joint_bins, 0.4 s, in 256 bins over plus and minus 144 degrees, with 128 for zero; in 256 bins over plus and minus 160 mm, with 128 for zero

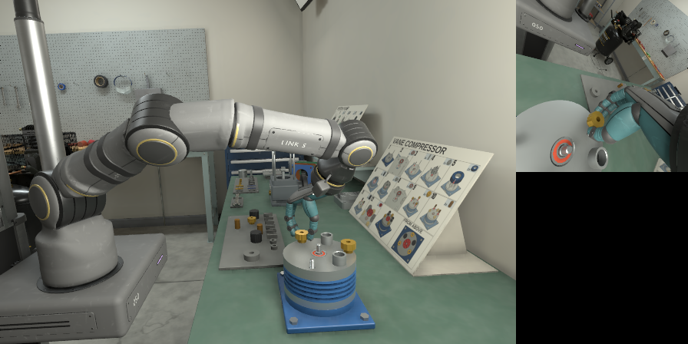R joints 32 59 51 60 -10 96 -119, 506 18 120, 1 1 -100, -63 78 0, 25, tips 13 20 104, 20 58 106, 6 57 106. Torso joints 486. Base. Camera 407 -560 368, 2 98 -20, 100 -3 -4

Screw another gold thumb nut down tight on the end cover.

129 127 128 130 129 126 130 21 129 136 125 128 124 126 127 125 126 128 128 128 128
